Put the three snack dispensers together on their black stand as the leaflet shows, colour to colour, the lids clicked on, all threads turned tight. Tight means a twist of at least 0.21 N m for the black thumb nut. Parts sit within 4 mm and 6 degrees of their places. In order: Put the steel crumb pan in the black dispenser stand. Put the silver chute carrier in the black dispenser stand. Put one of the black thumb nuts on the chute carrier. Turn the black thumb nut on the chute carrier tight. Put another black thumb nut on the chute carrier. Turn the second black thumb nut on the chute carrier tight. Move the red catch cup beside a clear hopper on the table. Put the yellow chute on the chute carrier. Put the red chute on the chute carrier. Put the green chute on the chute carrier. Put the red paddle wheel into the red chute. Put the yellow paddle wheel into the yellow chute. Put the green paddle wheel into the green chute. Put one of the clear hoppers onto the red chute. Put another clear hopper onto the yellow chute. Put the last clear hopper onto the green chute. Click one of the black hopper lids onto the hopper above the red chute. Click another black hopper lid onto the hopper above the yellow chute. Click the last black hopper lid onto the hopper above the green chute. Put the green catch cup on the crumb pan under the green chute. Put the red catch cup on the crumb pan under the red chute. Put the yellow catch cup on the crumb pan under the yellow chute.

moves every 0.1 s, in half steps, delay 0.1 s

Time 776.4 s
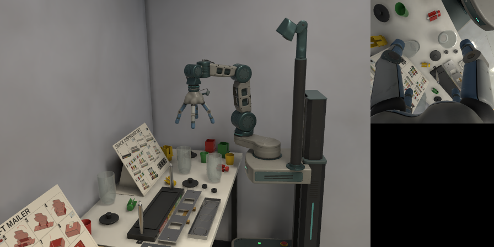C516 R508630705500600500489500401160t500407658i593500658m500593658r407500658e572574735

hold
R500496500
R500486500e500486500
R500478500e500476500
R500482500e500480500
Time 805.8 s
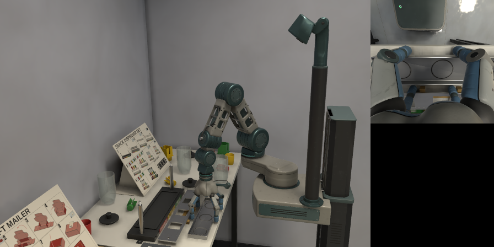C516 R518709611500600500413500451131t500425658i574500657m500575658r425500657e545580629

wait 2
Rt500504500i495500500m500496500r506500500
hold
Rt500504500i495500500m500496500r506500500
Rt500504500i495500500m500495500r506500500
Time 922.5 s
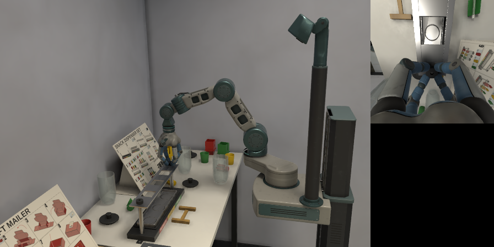C516 R476671667500600501449499586023t500479656i520500657m500521657r478500658e543580656

R504498499500586500500
R504498499498564501500m499461472
Rm499461472
Rt500526485m499461472
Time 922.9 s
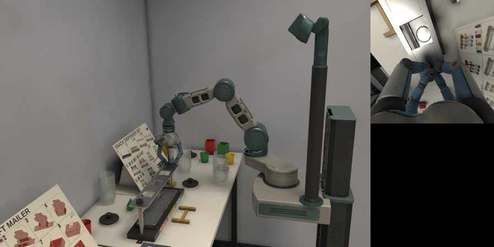C516 R476671667500600500487500599022t500479656i520500657m500521657r478500657e543580656

R504498499500500500500m499460472
Rm499461472
R504498499500506500500m499461472r542500469
R504498499500544500500m499461472
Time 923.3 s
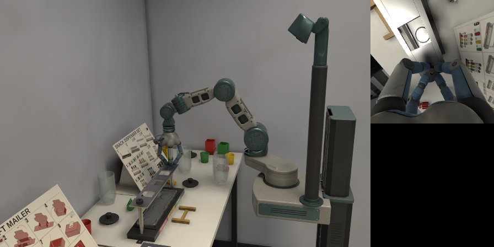C516 R476671667500600500489499599022t500479656i520500657m500520657r479500657e543580656

R504498499500580500500m499461472
R504498499500562500500m499461472
R502498499498524501500m499461471
Rm499461471
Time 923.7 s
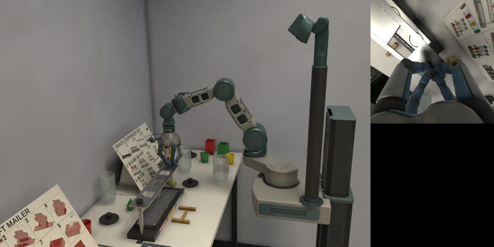C516 R476671667500600501528499596022t500480656i520500657m500520657r480500657e543580655

Rm499461471
R502498499500504500500m499461471
R502498499500526500500t500525485m499461471
R502498499499550498500m499461471
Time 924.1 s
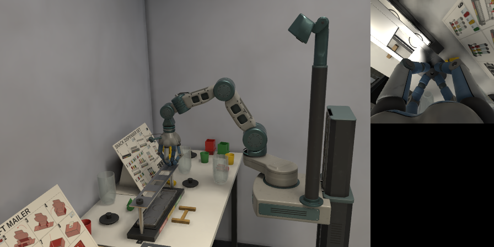C516 R476671667499600500531500595021t500480656i520500657m500520656r480500657e543580656

R502498499499562498500m499461472
R502498499500560500500
R502498499501538502500
R502498499500516500500
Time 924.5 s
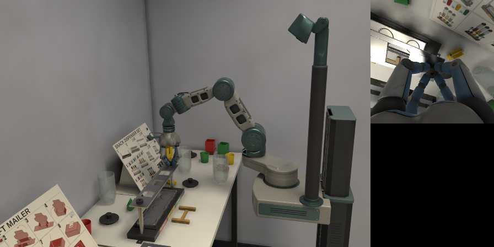C516 R476671667500600500565500576021t500480656i520500657m500520656r480500657e542579655

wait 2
Rt500519490i468500479m499470481r532500479
Rt500507497i488500494m500489495r512500494
Rt500499500i501500500m500501500r499500500
Rt500497500i503500500m500503500r497500500
